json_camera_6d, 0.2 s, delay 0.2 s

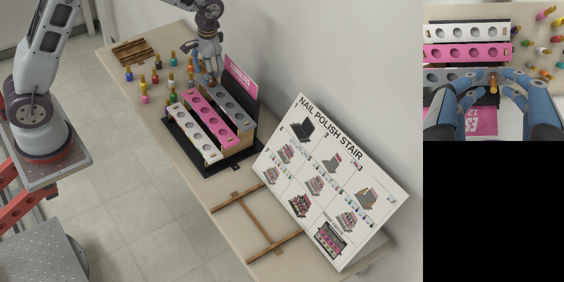R -13 -222 1509, -1 64 77, -52 -66 54, 33, tips 18 -25 146, 18 24 147, -18 24 146, -18 -24 146. Base. Camera 1215, 1 -64 -77
{"arm": {"position": [-0.013, -0.222, 1.509], "rotation": [-0.851, 0.396, -0.345, -0.525, -0.655, 0.543], "gripper": 0.033, "thumb": [0.018, -0.025, 0.146], "index": [0.018, 0.024, 0.147], "middle": [-0.018, 0.024, 0.146], "ring": [-0.018, -0.024, 0.146]}, "base": [0.000, 0.000, 0.000]}

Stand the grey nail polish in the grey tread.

{"arm": {"position": [-0.034, -0.262, 1.520], "rotation": [-0.851, 0.396, -0.345, -0.525, -0.655, 0.543], "gripper": 0.034, "thumb": [0.018, -0.025, 0.147], "index": [0.018, 0.025, 0.147], "middle": [-0.018, 0.024, 0.147], "ring": [-0.018, -0.024, 0.147]}, "base": [0.000, 0.000, 0.000]}
